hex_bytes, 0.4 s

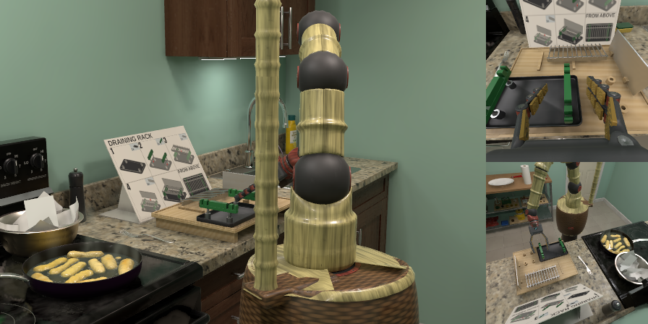R 15 484 1909, -68 59 43, 53 -1 85, 87. Base. Camera 579, 0 20 98, 100 0 0

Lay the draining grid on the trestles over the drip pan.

8018007FA804804807225800800800
